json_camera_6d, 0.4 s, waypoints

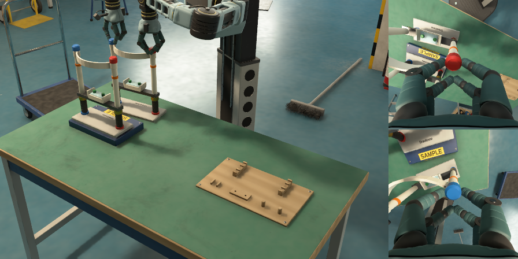R -330 -382 2015, 0 85 52, -67 -39 63, 24, tips 18 -20 130, 19 20 130, -19 7 127, -19 -5 127. L -173 -316 1909, 0 85 53, 97 13 -21, 24, tips 19 20 130, 19 -20 131, -19 -5 127, -19 7 127. Base. Camera 1787, 0 -85 -52
{"right": {"position": [-0.330, -0.382, 2.015], "rotation": [-0.745, 0.349, -0.568, -0.667, -0.391, 0.634], "gripper": 0.024, "thumb": [0.018, -0.020, 0.130], "index": [0.019, 0.020, 0.130], "middle": [-0.019, 0.007, 0.127], "ring": [-0.019, -0.005, 0.127]}, "left": {"position": [-0.173, -0.316, 1.909], "rotation": [0.248, -0.509, 0.824, 0.969, 0.130, -0.211], "gripper": 0.024, "thumb": [0.019, 0.020, 0.130], "index": [0.019, -0.020, 0.131], "middle": [-0.019, -0.005, 0.127], "ring": [-0.019, 0.007, 0.127]}, "base": [0.000, 0.000, 0.000]}

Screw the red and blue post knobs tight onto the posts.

{"right": {"position": [-0.327, -0.379, 2.011], "rotation": [-0.903, 0.225, -0.366, -0.430, -0.475, 0.768], "gripper": 0.009, "thumb": [0.018, -0.010, 0.127], "index": [0.018, 0.000, 0.122], "middle": [-0.019, -0.002, 0.123], "ring": [-0.019, 0.004, 0.122]}, "left": {"position": [-0.179, -0.317, 1.912], "rotation": [0.515, -0.452, 0.729, 0.857, 0.270, -0.438], "gripper": 0.009, "thumb": [0.019, 0.008, 0.126], "index": [0.019, 0.000, 0.123], "middle": [-0.019, 0.003, 0.123], "ring": [-0.019, -0.002, 0.123]}, "base": [0.000, 0.000, 0.000]}
